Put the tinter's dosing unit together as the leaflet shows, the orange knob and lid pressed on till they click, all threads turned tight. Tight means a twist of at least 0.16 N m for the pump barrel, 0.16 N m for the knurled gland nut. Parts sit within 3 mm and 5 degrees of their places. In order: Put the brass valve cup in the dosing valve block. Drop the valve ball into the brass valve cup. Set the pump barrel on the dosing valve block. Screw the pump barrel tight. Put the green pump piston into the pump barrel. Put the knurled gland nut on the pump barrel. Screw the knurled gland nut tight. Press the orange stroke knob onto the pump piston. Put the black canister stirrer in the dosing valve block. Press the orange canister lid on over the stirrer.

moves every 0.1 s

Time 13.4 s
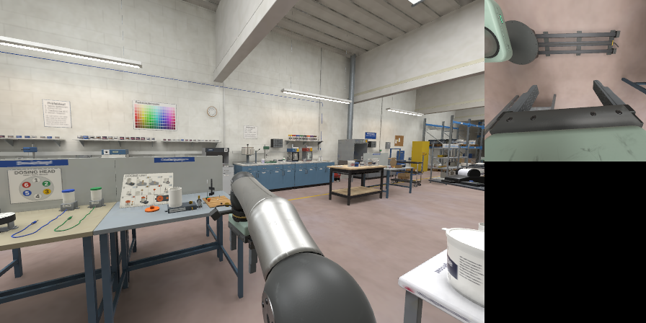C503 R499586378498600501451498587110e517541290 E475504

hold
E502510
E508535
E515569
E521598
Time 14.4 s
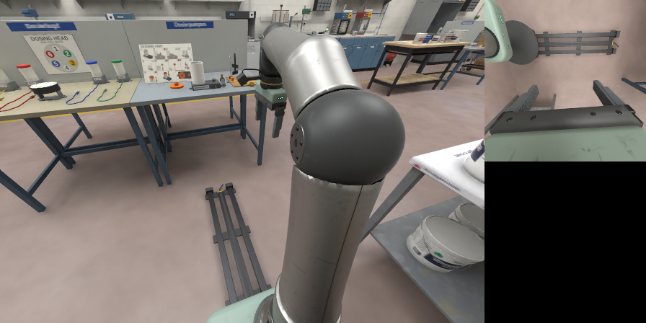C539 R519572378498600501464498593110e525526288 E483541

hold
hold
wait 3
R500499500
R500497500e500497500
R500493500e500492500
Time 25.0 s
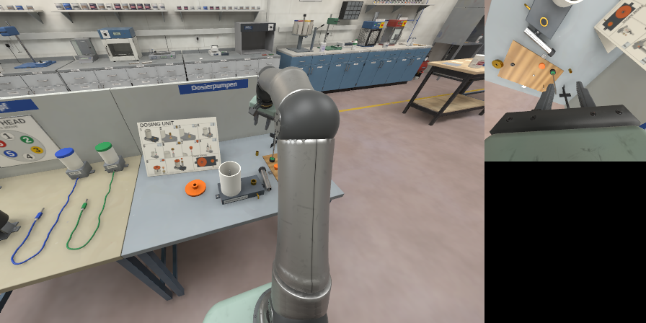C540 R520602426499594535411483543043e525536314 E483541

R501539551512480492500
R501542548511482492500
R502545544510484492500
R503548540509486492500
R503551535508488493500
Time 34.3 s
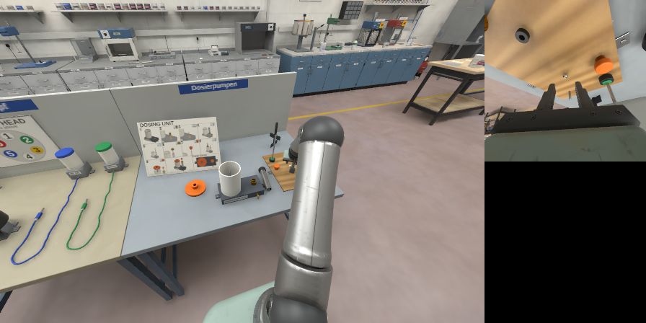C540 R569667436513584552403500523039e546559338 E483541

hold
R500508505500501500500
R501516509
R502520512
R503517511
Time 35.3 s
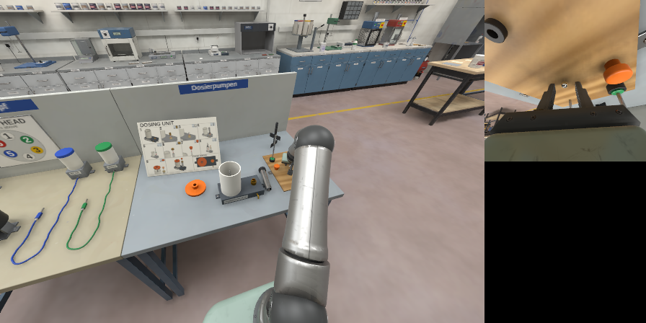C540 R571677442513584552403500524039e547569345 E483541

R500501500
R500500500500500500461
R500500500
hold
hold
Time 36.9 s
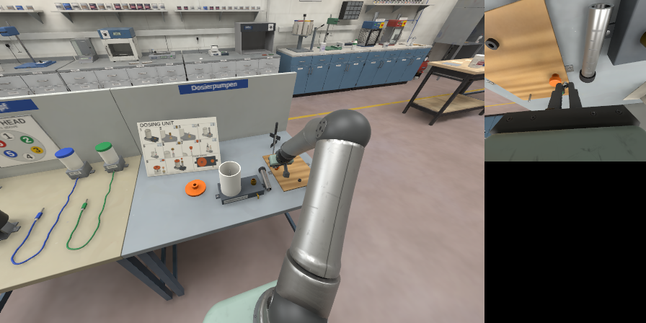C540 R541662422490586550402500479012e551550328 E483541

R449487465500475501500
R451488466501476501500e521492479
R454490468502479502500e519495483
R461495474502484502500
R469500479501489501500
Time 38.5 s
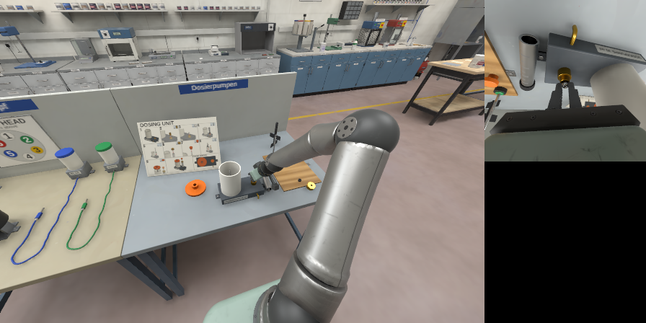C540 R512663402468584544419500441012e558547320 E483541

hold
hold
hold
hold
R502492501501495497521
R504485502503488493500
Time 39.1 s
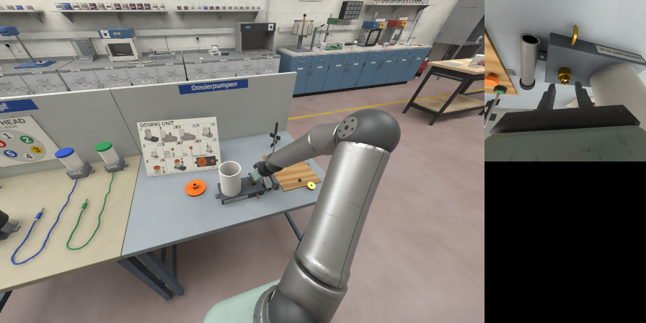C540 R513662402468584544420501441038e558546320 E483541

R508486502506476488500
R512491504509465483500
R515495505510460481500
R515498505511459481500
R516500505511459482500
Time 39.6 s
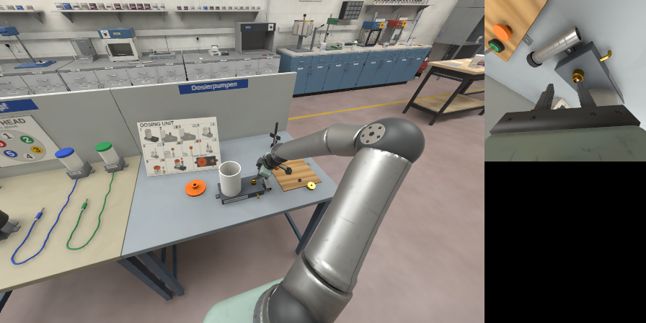C540 R518657404469587538468529410045e570551317 E483541

R516502505510458483500
R515503505510457483500
R515503505511457483500
R514504504511457484500
R514505505511457485500
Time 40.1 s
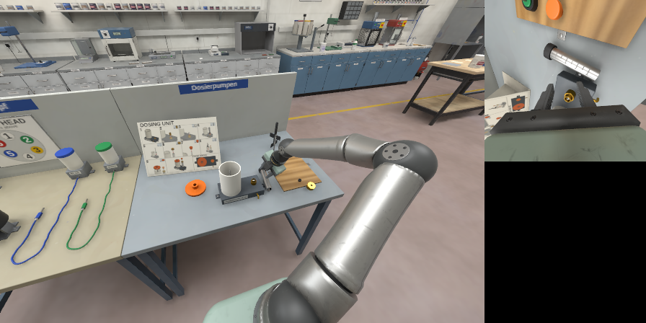C540 R528658406470590531560543432045e585564318 E483541

R514507505510457486500
R513509505510457487500
R510511505509460488500
R507511504508465490500
R503512503506475493500
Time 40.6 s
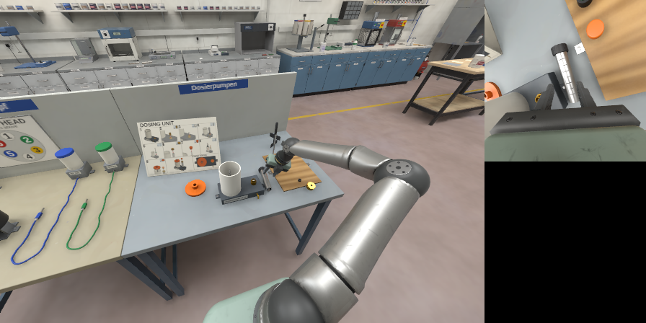C540 R534663409470593524595530502045e594579321 E483541

R502513502504484496500e505516505
R500508501502492498500e503510503
hold
hold
R500500500
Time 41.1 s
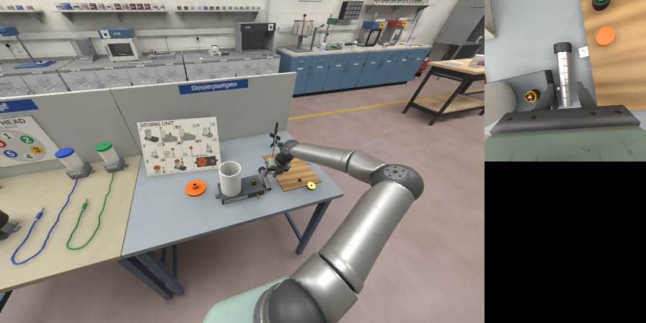C540 R534666410471593523595526518045e595584322 E483541

R500502500
R497508502
R494516504
R493520505
R493519504
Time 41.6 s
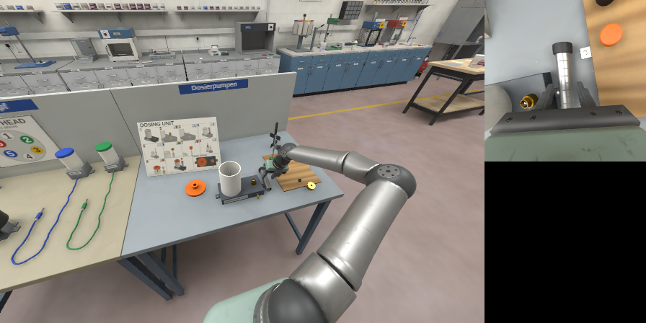C540 R532671411471593523595526517045e594586325 E483541

R495516503
R496512503
R498507502
R499503501
hold
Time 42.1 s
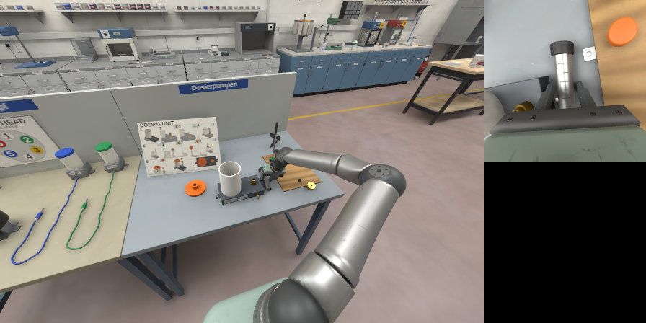C540 R530678412471593523595526517045e593589328 E483541

hold
R500500500500500500460
R500500500500500500460
R500500500500500500460
R500500500500500500490
R500500500500500500490
R500500500500500500490
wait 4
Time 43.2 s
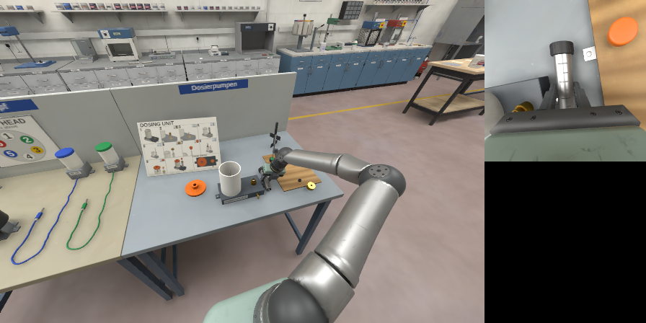C540 R530678412471593523595526517032e593589328 E483541

R500490500500502501500
R500479500500506502500
R499472501501517506500e502481488
R498471501501528511500
R497471501501534516500
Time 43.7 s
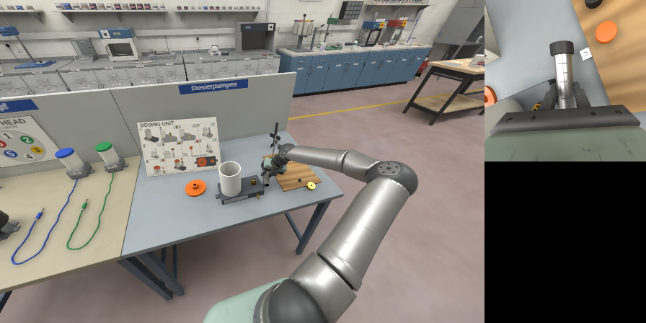C540 R530668413469590531594535494032e593581323 E483541

R496472500501537519500
R496473500500538521500
R495473499499537523500
R494473498499536526500
R493474496499534527500
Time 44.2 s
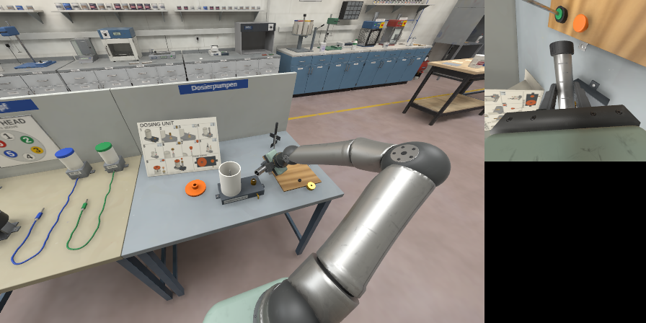C540 R527653412464576555547565440032e584559313 E483541

R492474495499532529500
R491475495499531530500
R490476493499529532500
R488477492499527533500
R488479491499526535500
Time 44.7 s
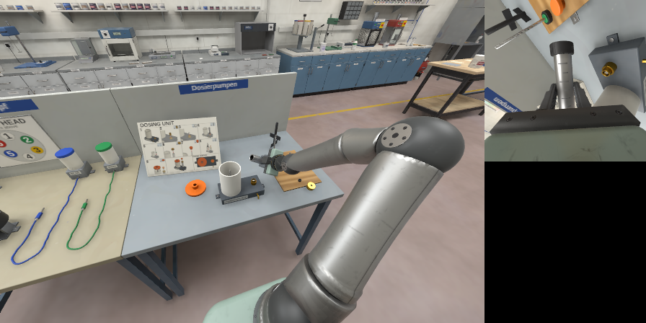C540 R522639409463555575467567434032e569543306 E483541

R485481489499524536500
R485486488499521537500e515508496
R485493488499518536500e524517504
R489504491500515534500
R491512493500512530500
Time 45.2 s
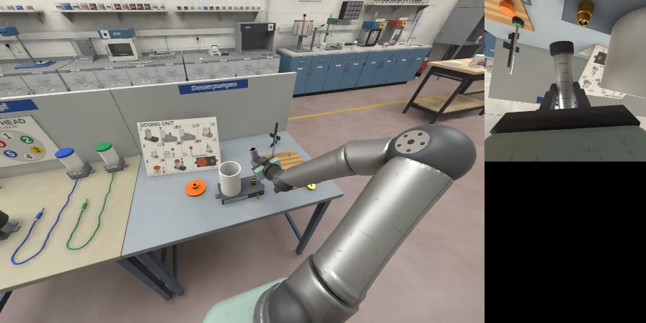C540 R515633403465535587415527455032e577549307 E483541

R496516496500508521500
R497516498500504512500
R498513499500501506500
R500510500
R500505500
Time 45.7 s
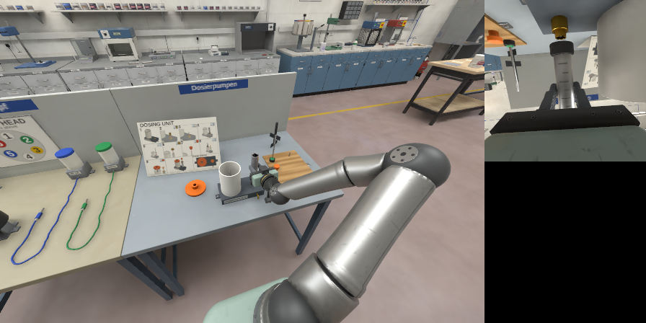C540 R513642402465525591407500464032e587563315 E483541

R500501500500500500500
hold
hold
R500506500
R500511500
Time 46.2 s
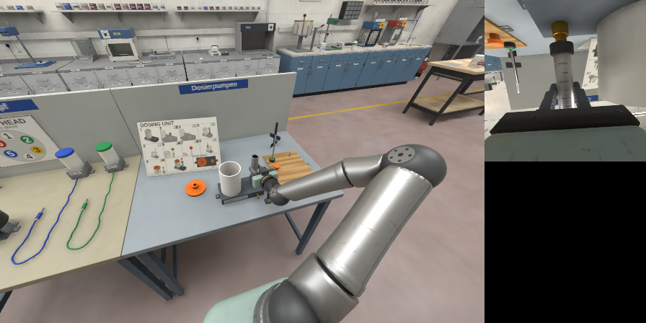C540 R513643402465525590407500464032e587564316 E483541

R500510500
R500507500
R500506500
R500506500
R500506499
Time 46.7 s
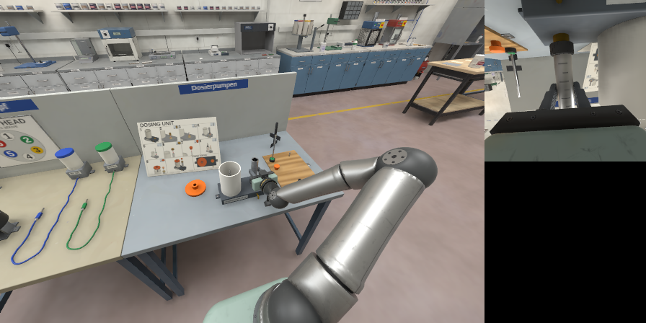C540 R513648402465525591407500464032e588568319 E483541

R500506500e505511503
R500504500e504508502
Re501503501
R500500500
hold
R500500500500500500523
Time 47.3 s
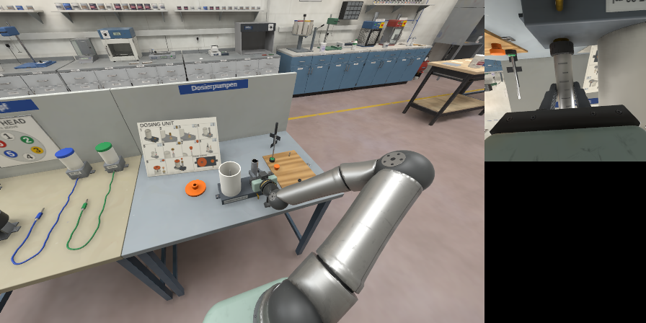C540 R513650402465525591407500464032e589571319 E483541

hold
hold
hold
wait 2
R500496500494500498500
R500492501486500495500
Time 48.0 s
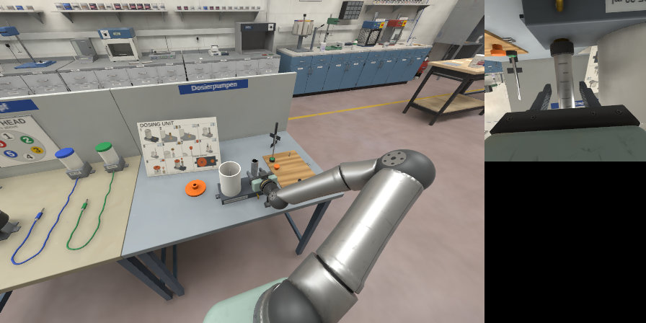C540 R513649402466528590407500464055e588567318 E483541

R499490500480500492500
R500492500477500491500
R500492500476500491500
R501494499475501490500
R500494499477500491500
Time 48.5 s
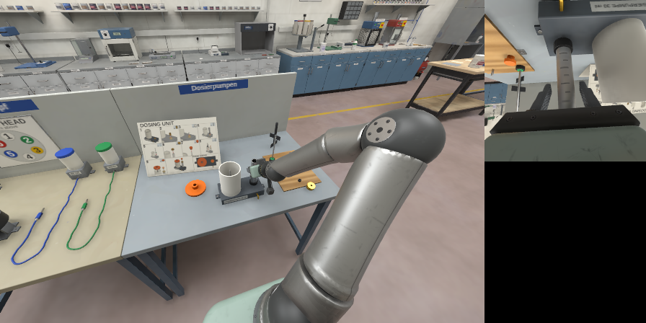C540 R513646402474567569406500465055e559539308 E483541

R498493499481500493500
R500494499484500494500
R500494499485500495500
R501495499484499494500e472500504
R501496498481487489500
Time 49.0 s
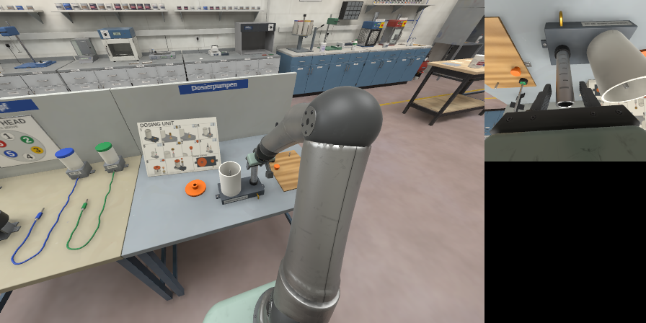C540 R513642401482588544407499463055e533532306 E483541

R502495498476471485500
R502495498477458483500
R502496498483451483500
R501497498490448486500
R501498499495447490500
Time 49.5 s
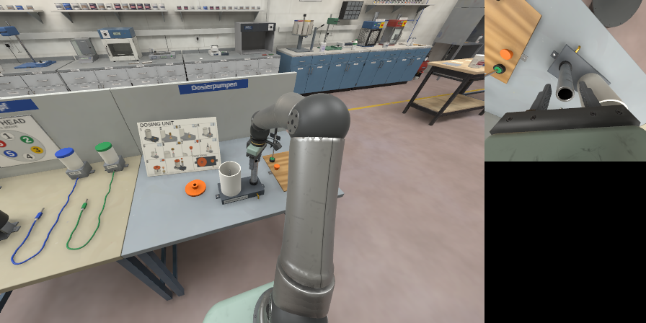C540 R513639400494600505451501413055e532540319 E483541

R501499500498447495500
R500500500499448498500
R500501500500448499500
R500500500500447500500
R500500500500447501500
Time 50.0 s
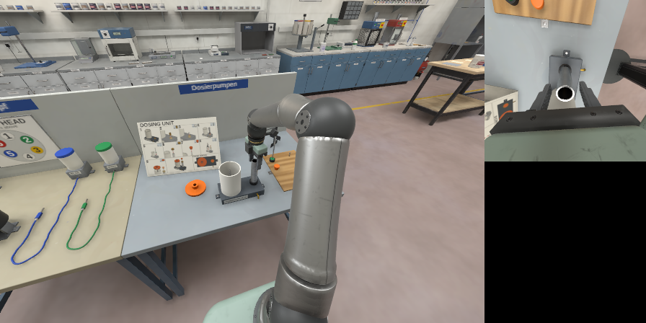C540 R514638400500600500556500417055e538542322 E483541

R500500500500448501500
R500500500500448500500e519506503
R500500500501448500500
R501501501500452500500
R499500500500458500500
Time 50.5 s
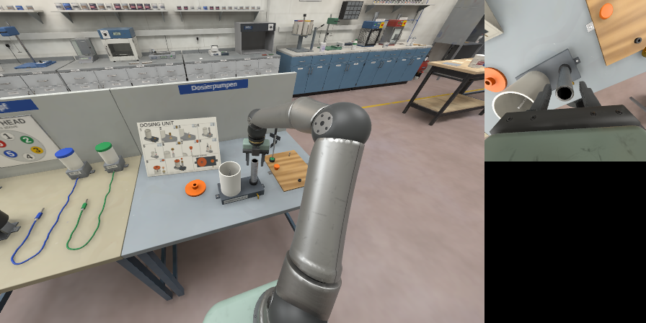C540 R514638400500600500600500500055e547545324 E483541

R499500500500473500500
hold
hold
hold
R500500500500500500460
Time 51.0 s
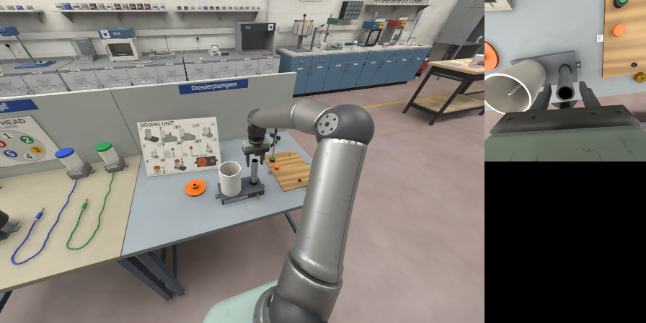C540 R514638400500600500597500523055e549546324 E483541

R500500500500500500460
R500500500500500500460
R500500500500500500490
R500500500500501500490
R500500500500510500490
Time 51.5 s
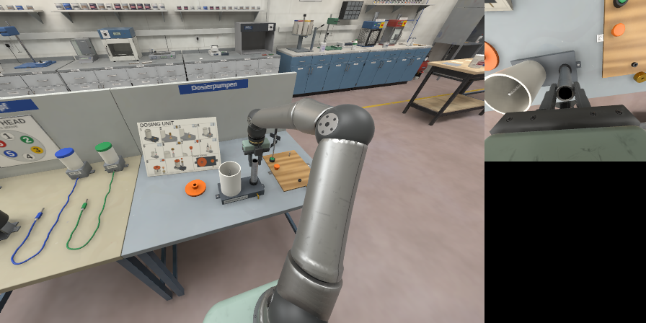C540 R514638400500600500598500521032e549546324 E483541

R500500500500523500500
R500501500500538500500
R500501500500551500500
R500501500500557500500
R500501500500558500500
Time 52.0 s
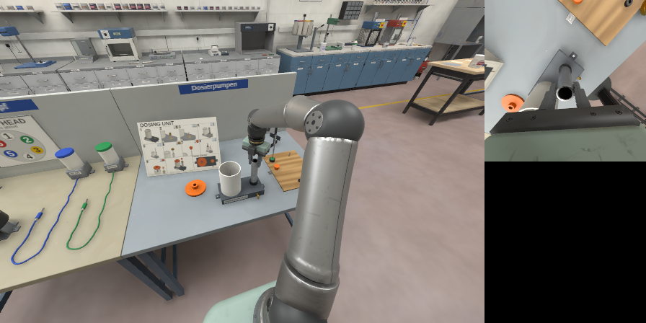C540 R514639400500600500580500440032e542543322 E483541

R500501500500558500500
R500501500500559500500
R500501500500559500500
R500500500500559500500
R500501500500559500500
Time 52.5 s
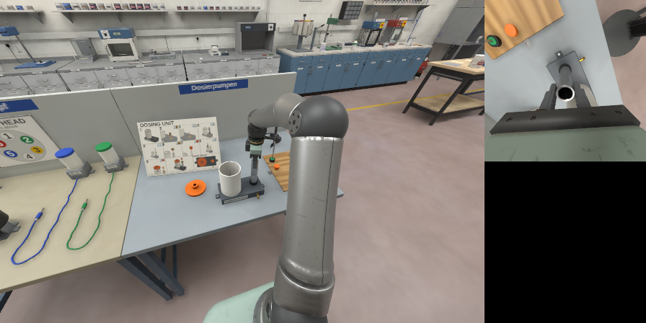C540 R514639400500600500481500402032e534541321 E483541

R500501500500559500500e489498499
R500501500500558500500
R500501500500558500500
R500501500500559500500
R500501500500559500500
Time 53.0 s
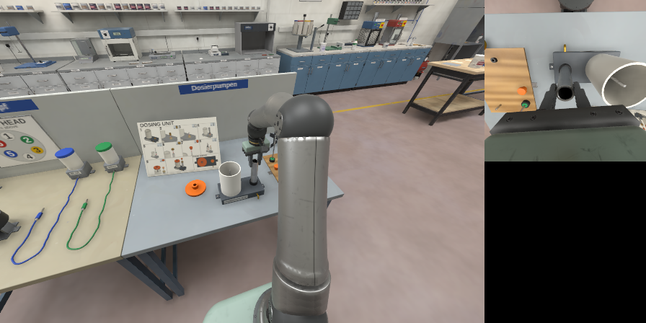C540 R514639400500600500407500464032e526540320 E483541

R500501500499559500500
R500501500499559500500
R500501500500559500500
R500501500500559500500
R500501500500558500500
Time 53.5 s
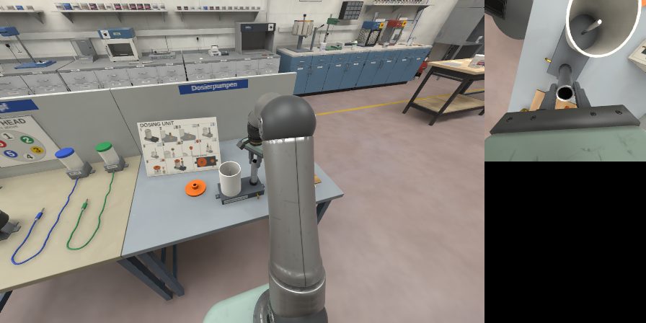C540 R514639400500600500435500576032e519540319 E483541

R500501500500558500500
R500501500500559500500
R500501500500559500500
R500501500500558500500
R500501500500559500500
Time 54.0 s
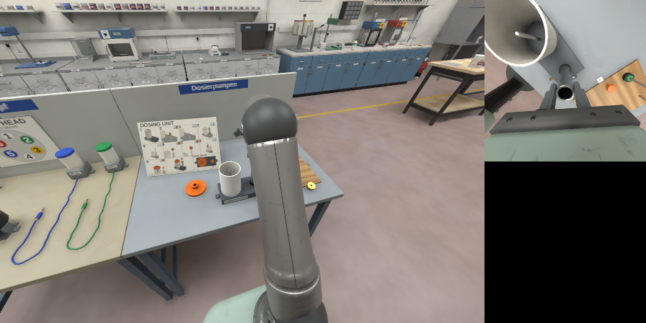C540 R514639400500600500539500592032e511541319 E483541

R500501500500559500500
R500501500500558500500e488503500
R500501500500558500500
R500501500500558500500
R500501500499542500500
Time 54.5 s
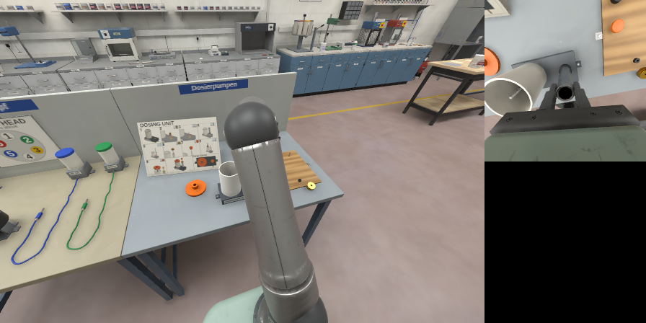C540 R514639400500600501599500517032e503543318 E483541

R500500500499521500512
R500500500500508500500
hold
hold
R500500500500487500500
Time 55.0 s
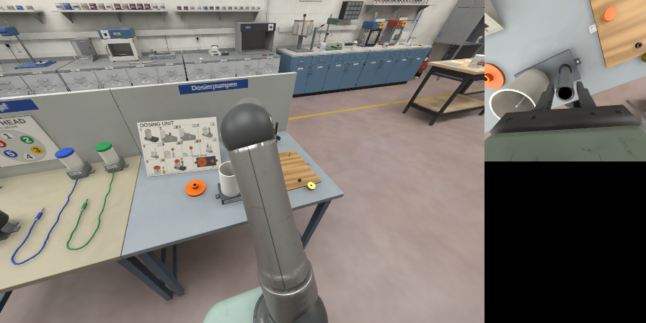C540 R514639400500600500600500500044e502543318 E483541

R500500500500473500500
R501500500500459500500
R500500500500447500500
R500500500500442500500
R500500500500442500500
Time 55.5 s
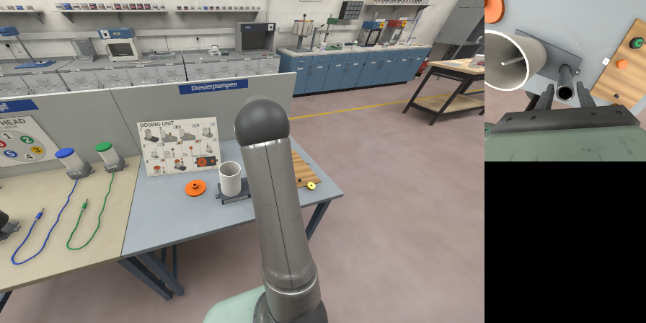C540 R514639400500600500562500578044e508542318 E483541

R500500500500442500500
R500500500500441500500
R500500500500441500500
R500500500500441500500
R500500500500442500500
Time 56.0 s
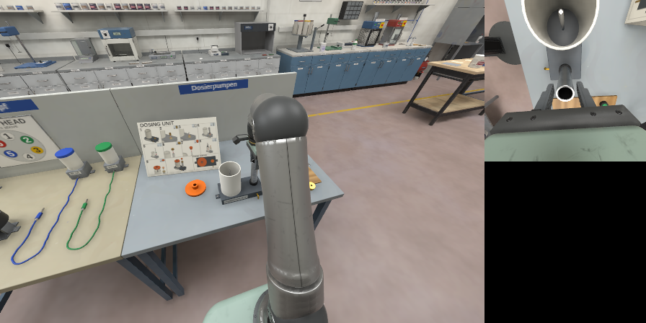C540 R514639400500600500457500590044e516540319 E483541

R500500500500442500500
R500500500500441500500
R500500500500441500500
R500500500500441500500
R500500500500442500500
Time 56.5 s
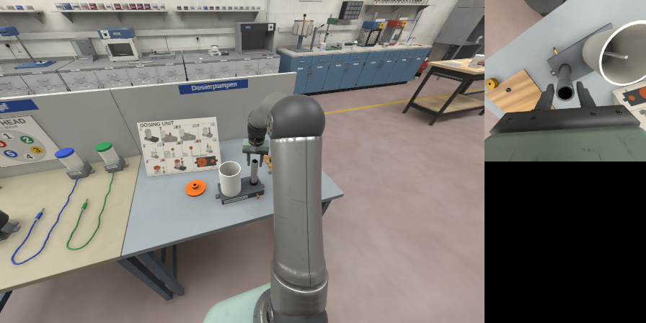C540 R514639400500600500400500501044e523540320 E483541

R500500500500442500500
R500500500500441500500
R500500500500441500500
R500500500500441500500
R500500500500441500500
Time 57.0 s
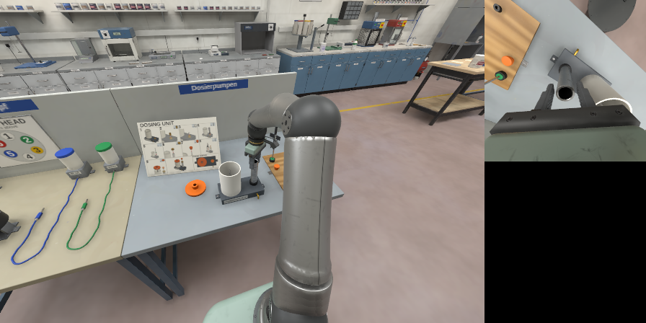C540 R514639400500600500446500416044e530541321 E483541

R500500500500442500500
R500500500500442500500
R500500500501442500500
R500500500501442500500
R500501500500441500500
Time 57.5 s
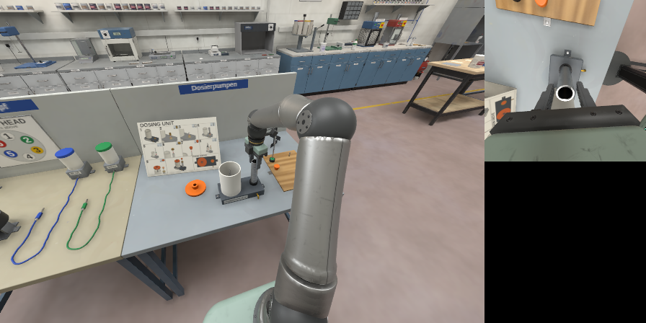C540 R513639400500600500551500414044e538542322 E483541

R500501500500441500500
R500500500500441500500
R500500500500442500500
R500500500500445500500
R501500500500463500500
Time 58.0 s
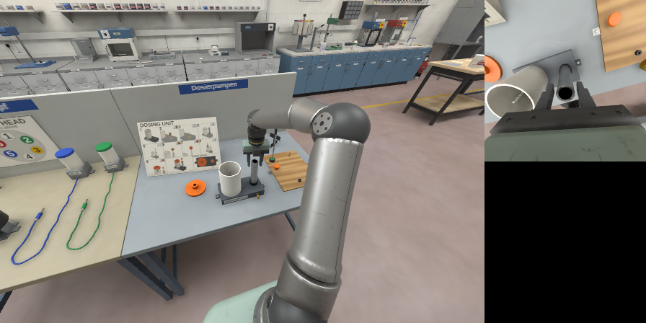C540 R514639400500600500599500514044e546545323 E483541

R500500500500482500460
R500500500500493500460
R500500500500498500467
R500500500
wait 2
R500500500500513500500
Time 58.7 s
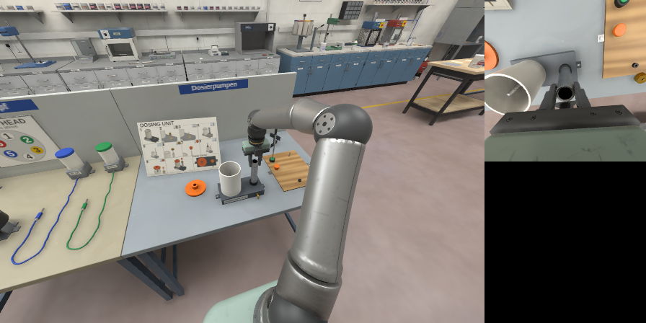C540 R514639400500600500597500524032e548546324 E483541

R500500500500527500500
R500500500500542500500
R500500500500553500500
R500500500500557500500
R500500500500558500500
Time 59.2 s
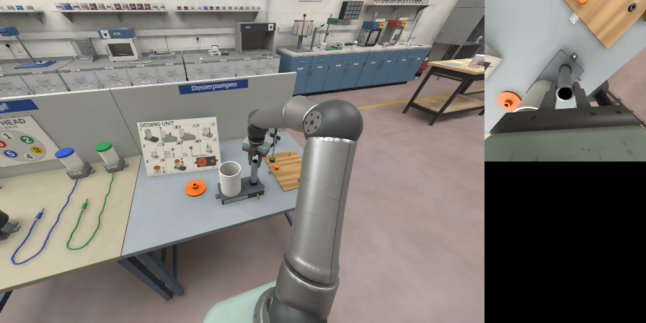C540 R514639400500600500584500445032e541543322 E483541

R500500500500559500500
R500500500500559500500
R500500500500559500500
R500500500500559500500
R500500500500558500500
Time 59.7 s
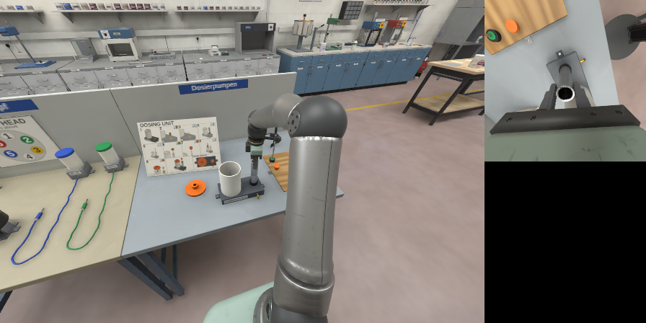C540 R514639400500600500487500401032e532541321 E483541

R500500500500558500500
R500500500500559500500
R500500500500559500500e490500499
R500500500499558500500
R500500500499559500500
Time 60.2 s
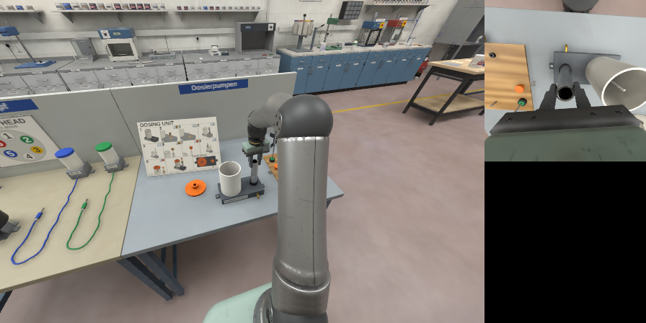C540 R514639400500600500405500468032e525540320 E483541

R500500500500559500500
R500500500500558500500
R500500500500558500500
R500500500500559500500
R500500500500559500500
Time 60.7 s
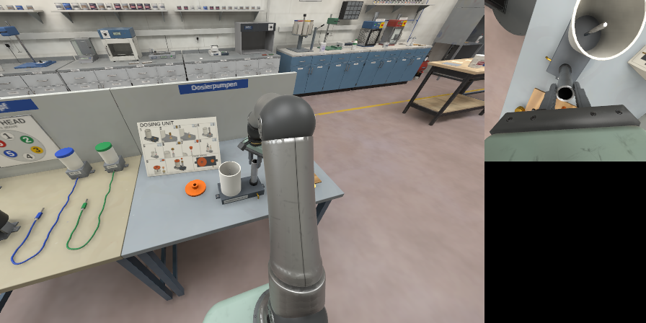C540 R514639400500600500422500563032e518540319 E483541

R500500500500559500500
R500500500500559500500
R500500500500559500500
R500500500500558500500
R500500500500558500500
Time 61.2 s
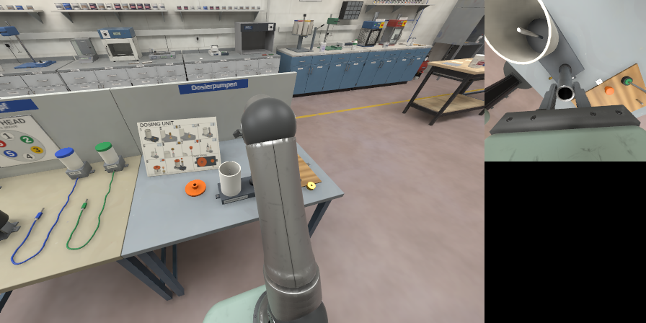C540 R514639400500600500523500597032e510541319 E483541

R500500500500559500500
R500500500500559500500
R500500500500558500500
R500500500500555500500
R500500500500538500500
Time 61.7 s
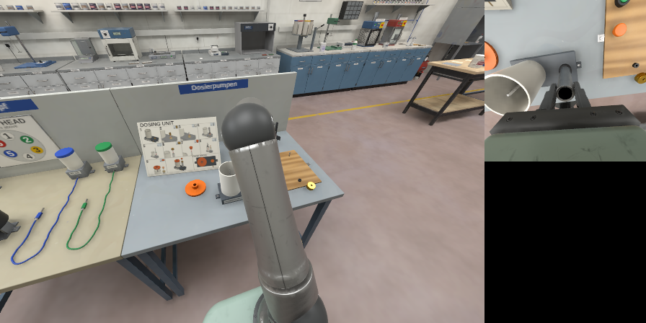C540 R514639400500600500599500514032e501544319 E483541

R500500500500518500511
R500500500500507500500
hold
hold
hold
hold
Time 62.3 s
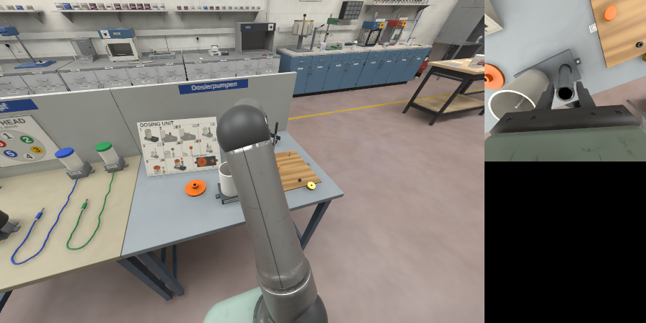C540 R514639400500600500600500496043e500544319 E483541

R500500500500487500500
R500500500500473500500
R500500500500458500500
R500500500500447500500
R500500500500443500500
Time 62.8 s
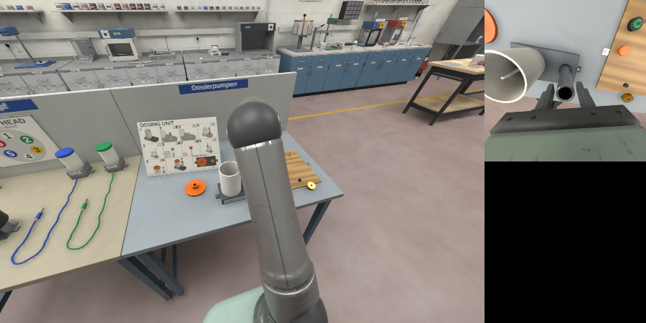C540 R514640400500600500578500562043e505543319 E483541

R500500500500441500500
R500500500500441500500
R501500500500442500500
R500500500500442500500
R500500500500441500500
